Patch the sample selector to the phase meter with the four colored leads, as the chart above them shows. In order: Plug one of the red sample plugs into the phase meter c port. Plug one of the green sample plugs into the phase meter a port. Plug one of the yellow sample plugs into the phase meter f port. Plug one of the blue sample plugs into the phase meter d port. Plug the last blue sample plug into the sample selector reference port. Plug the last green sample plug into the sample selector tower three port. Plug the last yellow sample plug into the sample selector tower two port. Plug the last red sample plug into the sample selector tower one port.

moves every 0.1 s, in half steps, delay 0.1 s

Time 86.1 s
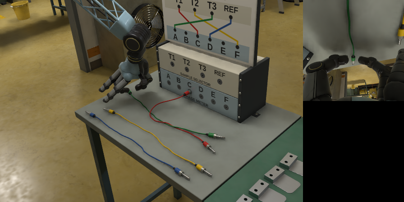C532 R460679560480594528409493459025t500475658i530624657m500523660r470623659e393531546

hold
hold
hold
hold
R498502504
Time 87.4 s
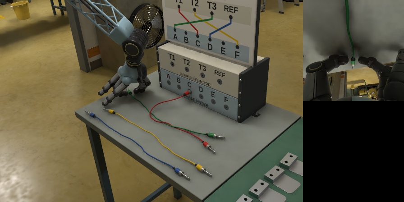C532 R458685564479594528409492460025t500475657i530624657m500523660r470623659e392536545

R500506500
R498506500t500500501
hold
Rt500499502
hold
Rt500500502m500498500r500502498
R496506502t500504501m500495500
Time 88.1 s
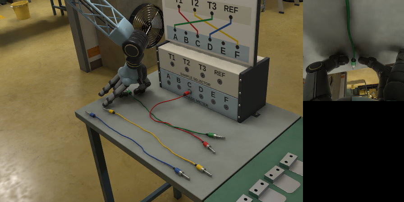C532 R458685564480594529409493460024t500476657i530624657m500523660r470623659e392536545

hold
R496506502m500495500
Rt500502501m500495500
Rm500495500
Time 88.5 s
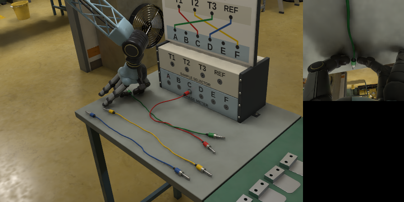C532 R458685565480594529409493460015t500480656i530624657m500518660r470622659e392536545

Rt500502501m500495500
Rt500503501m500495500
Rm500495500
Rt500503501m500495500
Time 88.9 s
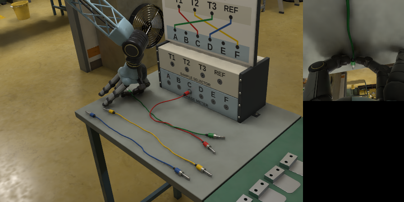C532 R458685565480594529409493460007t500482656i530624657m500512660r470622659e392536545

Rt500501500i500498502m500494497r500501499
Rt500505497i500494505m500488492r500498502
Rt500509495i500493506m500483489r500494505
Ri500492506m500484489r500492506
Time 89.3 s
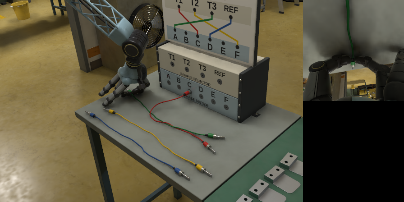C532 R458685565480594529409492460007t500482657i530621660m500512661r470620661e392536545

R498502500t500510496i500492506m500482489r500491506
R498494500r500494504
R500482500i500492506r500498501
R502460498502504500500t500510496i500492506
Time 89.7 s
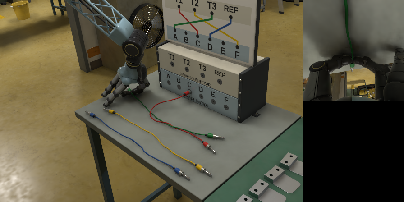C532 R458684564479594528409492460001t500484656i530616664m500508658r470606672e392535546

R504442496500508500500t500507498i500492505m500490495r500503498
R511422493500518498500t500504499i500492505m500494497
R517412490498530498500t500505498i500492505m500492496e478424518
R524422484496540498500i500492505
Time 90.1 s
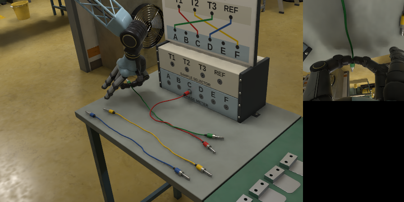C532 R460670563483594531405493470001t500484657i530606671m500508659r470604673e389521549

R528440481496544498500t500506497m500490494
R530462477496546498500t500507497m500488494
R530476477496548498500t500508496m500487492
R530490477496548498500t500509495m500485491
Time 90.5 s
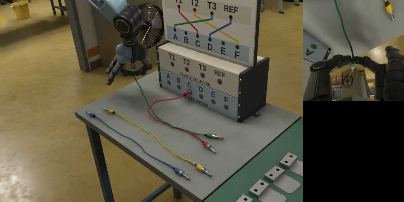C532 R466659559496595532400495504001t500484657i530600675m500508660r470604673e387511550

R530500479496546498500t500511495m500483490
R530512477494546497500e498508502
R530520477494546497500e498516502
R530530479496546498500e504522500
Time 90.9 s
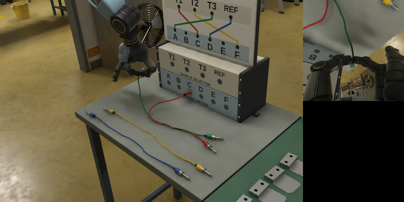C532 R473660554508596528408497538000t500485658i530599675m500508660r470604673e388511550

R532538481496546500500
R533544487496544500500
R533546491496538500500
R528542499496524500500
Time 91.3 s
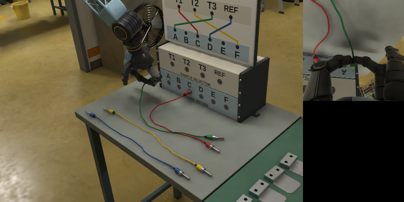C532 R480668551517596521426498567000t500485658i530599675m500508660r470605673e391517548

R525534508498512498500
R515522508
R508510505
R502502502500500500500t500509495m500485491r500503498
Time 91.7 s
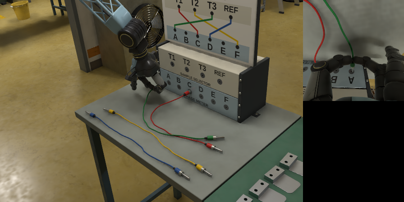C532 R485675552519596518432500573000t500485658i530599675m500508660r470605673e393522547

Rt500506497m500489495
Rt500505498m500491496
R500500500
hold
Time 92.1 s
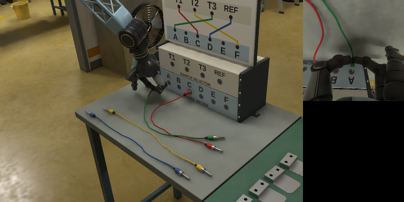C532 R485675552519596518432500573001t500484658i530599675m500508661r470604673e394523546

Rt500506497
hold
R504500500
R510504501502498496500t500505497m500492495
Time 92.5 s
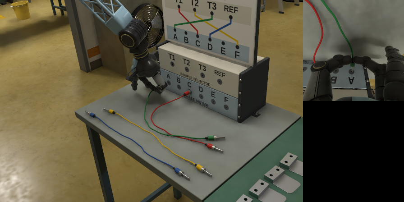C532 R485675552519596518432500573001t500484658i530599675m500509661r470604673e394523546

R514506503m500492496
R515510509502500498500
R515506515m500493496
R511502515
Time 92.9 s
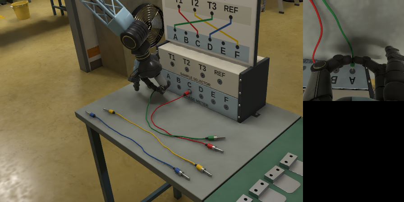C532 R488677553521596520431500573001t500484658i530599675m500509661r470604673e395525545

R511496513i500501499r500504497
R511496513500498500500
R513498513502496498500
R517498514502494498500i500498500m500492495
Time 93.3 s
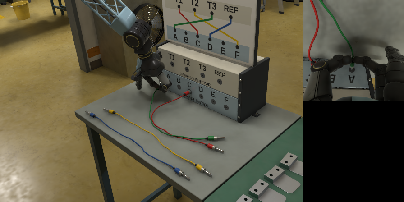C532 R490676556521596520431500572001t500484658i530600674m500509661r470603673e396526545

R519498516502494498500t500506497i500497501m500491495e504512496
R518498518502494498500i500496502m500489494
R522496522502494498500t500507497i500497501m500488494r500505497
R526498525502492498500t500508496m500487493
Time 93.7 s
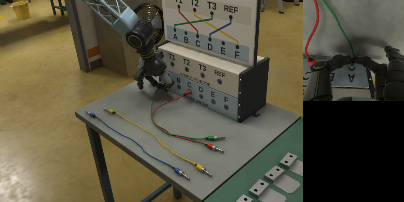C532 R492676558521595522428500569001t500484658i530597675m500509660r470603673e397528544

R520498520m500486493
hold
R515496515m500486493
hold
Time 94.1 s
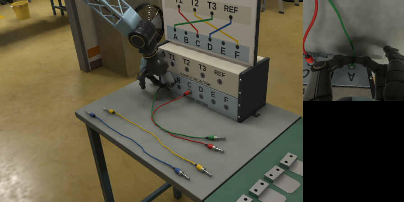C532 R494677559521595523427500568001t500485658i530595676m500509660r470608671e398529543

hold
R509496511
R503496506
R500496502
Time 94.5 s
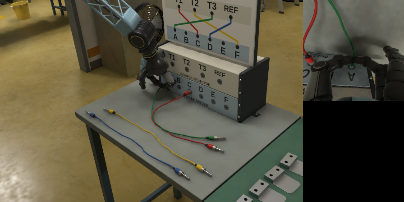C532 R494677559521595523427500568001t500485658i530595676m500509660r470608671e398528543

R496496498
R496498498
hold
R498498498500498500500
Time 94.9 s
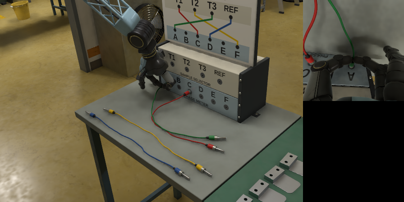C532 R493676559521595523426500568001t500484659i530595676m500509661r470608671e398528544

hold
hold
hold
hold
hold
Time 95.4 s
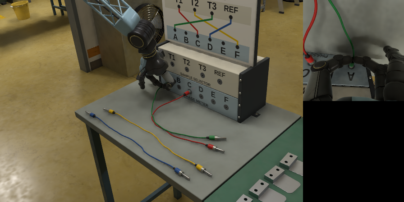C532 R493676559521595523426500567001t500484659i530595676m500509661r470608671e398528544

hold
Rt500506496i500504499m500490494r500502498
R496500498t500500498i500516492m500500497r500509493
R496500496t500493499i500521488m500511499r500510493
R495496493t500491500i500523484m500514499r500519485
R490486483500504500500t500491500m500514500
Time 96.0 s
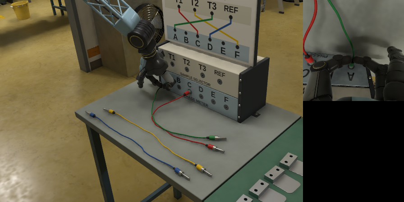C532 R493676559521595523426500567009t500481658i530611668m500513659r470612668e398527544

R485478468500512500500t500495500i500510492m500507501r500510491
R487472447500522500500i500505496
R495472427502534500500
R505478406502542502500m500499500e513466495
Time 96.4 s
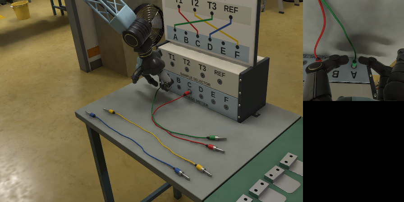C532 R490671550524595521434500575025t500475658i530624657m500523660r470624657e396519545

R515482391502548502500e519472490
R519486385502550500500e528476485
R519490385502550500500e538480478
R521494383502550500500e541484476
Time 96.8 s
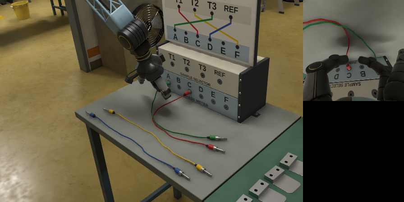C532 R493668527530594514466497594025t500475658i530625657m500523660r470625657e403514542

R525492386502548500500e543486470
R525496384500548500500e549490467
R525496384500548500500e552486461
R525500384500548500500
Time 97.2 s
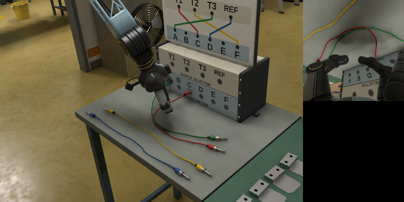C532 R499666502533594504502496600025t500475658i530625657m500523660r470625657e413511535

R523502384502548498500
R525500384502548498500e562490444
R523504384500548498500
R523508386500548498500
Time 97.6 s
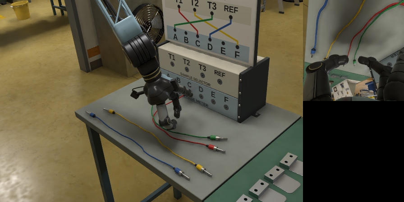C532 R504667476534594493537494593025t500475658i530625657m500523660r470625657e427509522

R523512388500548498500e573488415
R522518398500544500500e569488410
R518524413500538500500e563494410
R514528439500528498500e547502426
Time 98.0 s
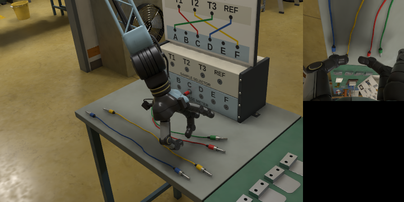C532 R508670453530594482566493574025t500475658i530625657m500523660r470625657e442507503

R510530461500518498500e531514449
R506522482500508500500e514514475
R503512494e505512492
Re500504500
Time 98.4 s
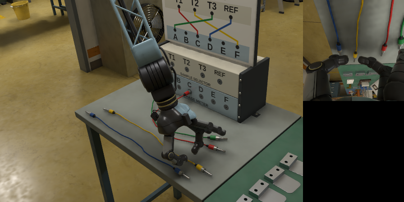C532 R510676446529593479575492566025t500475658i530625657m500523660r470625657e446510496

hold
hold
hold
R500500500
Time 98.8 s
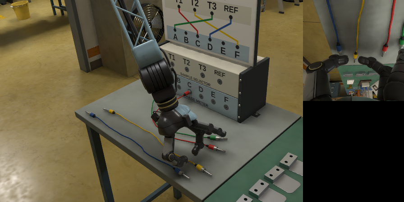C532 R510676445529593479574492566025t500475658i530625657m500523660r470625657e446510496

R500504502500502500500
R501508506
R503508506500504500500
R503508506
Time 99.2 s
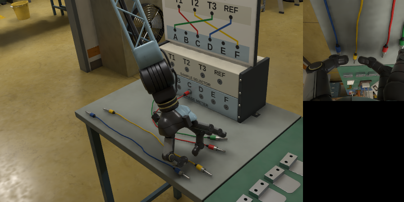C532 R510678446528593478576493565025t500475658i530625657m500523660r470625657e448510493

R505508507500504500500
R501510506500504500500
R503508506502504498500
R503508506
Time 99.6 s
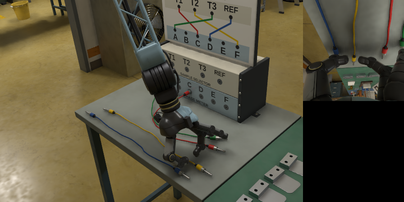C532 R511679448528593478578492563025t500475658i530625657m500523660r470625657e449510490

R504506504500502500500
R502506498
R503506494
R500508500
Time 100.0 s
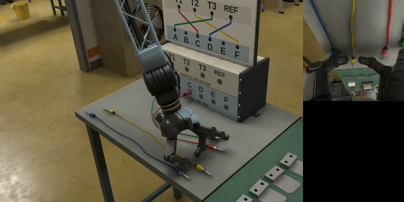C532 R512681448528593477578492562025t500475658i530625657m500523660r470625657e451510486

R502506502
R502508496
R505506492
R500500500
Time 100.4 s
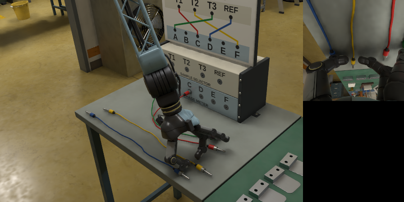C532 R512682447527593477578492562024t500475657i530625657m500523660r470625657e452511484

hold
hold
hold
hold
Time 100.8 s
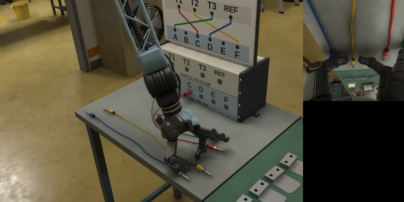C532 R512682448528593477578492562024t500475658i530625657m500523660r470625657e452511485

hold
R500502500t500500501
R500506500
hold
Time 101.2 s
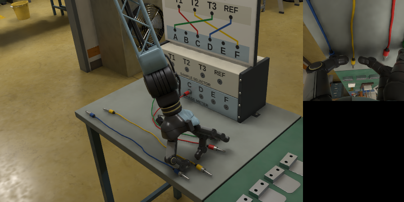C532 R512682448528593477578492562024t500475658i530625657m500523660r470625657e452511485

hold
R500504500
hold
hold
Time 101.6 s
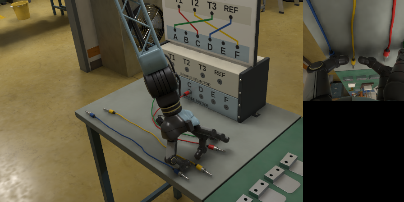C532 R512682448527593477578492562023t500476658i530625657m500523660r470625657e452511484

Rt500499500
hold
Rt500503500m500496500
Rt500505500m500495500
Rm500495500
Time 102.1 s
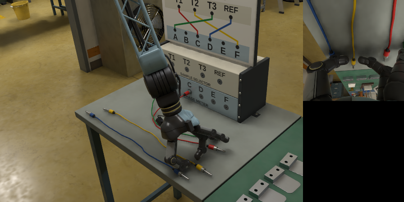C532 R512682448527593477578492562020t500477658i530625657m500521660r470625657e452511484

Rt500504500m500495500
Rt500503500m500495500
Rt500503500m500495500
Rt500503500m500495500
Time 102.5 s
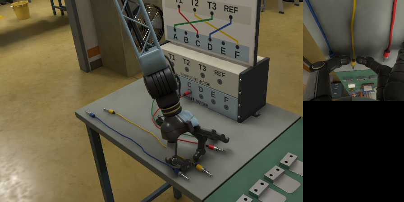C532 R512683448528593477578492562010t500482658i530625657m500515660r470625657e451512485

Rt500504500m500495500
Rt500504500m500495500
Rt500504500m500495500
Rt500504500
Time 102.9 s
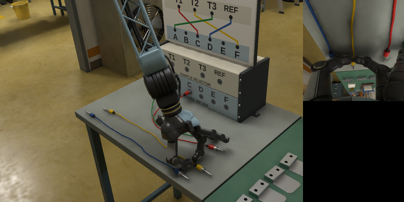C532 R512683448528593477578492562001t500485658i530625657m500509660r470625657e451512486

Rt500505500
R500494500t500500499m500499499
R500482500t500501498i500497503m500496497r500497503
R503468506500494500500t500505496i500494505m500490494r500495504
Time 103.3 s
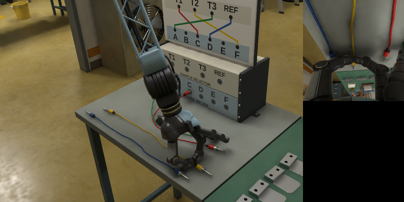C532 R512682448528593477578492562000t500488658i530625657m500508661r470625657e451511486

R507454515500484500500t500509495i500493506m500484491r500493506
R508448525500472502500t500510494i500492506m500483489r500492506
R513450533500460504500t500507496i500492506m500489493r500492506
R518458540500454504500t500502498i500492506m500496497r500492506
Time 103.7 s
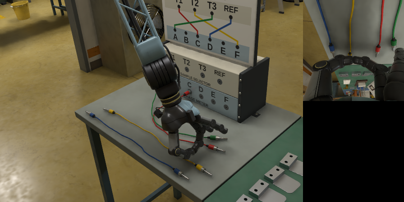C532 R514672452530594482567492573000t500488657i530617664m500506659r470617663e446505497

R522468542500450502500t500499500i500492505m500500499r500492505e469506553
R520476546498448502500i500492505r500492505e471512547
R519482550498448502500i500496502r500493504e481508530
R523488548498448502500r500498501e488510519
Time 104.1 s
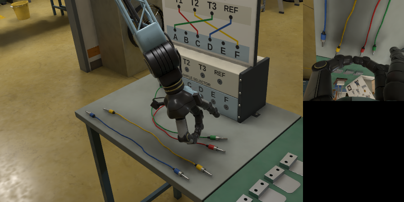C532 R518666462532594493535494593000t500487657i530607670m500507660r470607669e440506505

R524494546500448502500i500502499r500502499e493514511
R521498548498448502500
R519502550498448502500i500503498r500503498
R521506550498448502500r500502499
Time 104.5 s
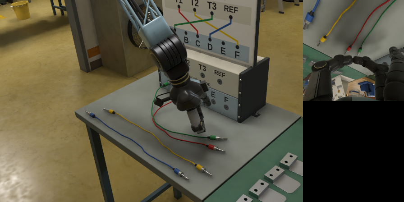C532 R523664473531595504497497600000t500487657i530609669m500507659r470608669e439509508

R524510546498448502500r500502499
R523512548498448502500
R523516550498448502500
R525520549498450500500
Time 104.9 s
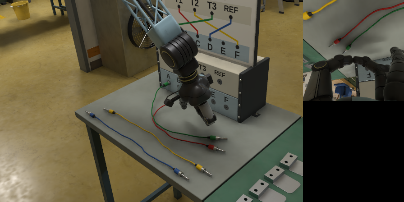C532 R528667484525596513458498591000t500487657i530610668m500507659r470610668e439516507

R526524545498454500500
R524526541500466500500m500498499
R523526536500480500500
R520520526500490498500
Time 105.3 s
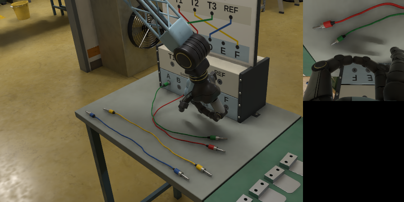C532 R533672493519596519433499574000t500487657i530610668m500507659r470610668e440526504

R513512513
R506504505
hold
hold
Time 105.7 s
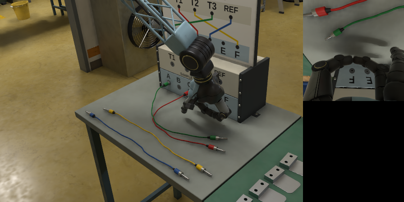C532 R535675496520596519431500572000t500487657i530610668m500507659r470610668e441528503

hold
R499494494502508500500i500502499m500499500r500501499
R495488489502516500500t500495500i500507495m500506500r500507495
R490484481502526500500t500489501i500512491m500514501r500512491
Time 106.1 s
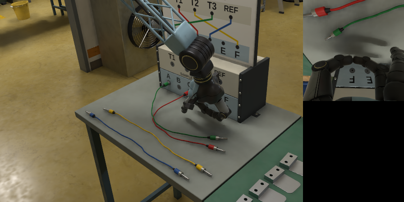C532 R535674495520596519434499575000t500487657i530611667m500508660r470611668e441526504

R484486474502534500500t500488501i500513490m500515500r500512491
R479486466502540500500t500491500r500509493
R474488457502544500500
R475488451502548498500
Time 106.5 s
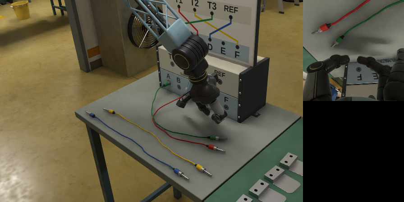C532 R532671489525596515456498590023t500476658i530625657m500522660r470624657e439519507

R473490449502548498500t500500501
R471492449502548500500t500500501e493480511
R471494449502548500500
R469496449500548498500
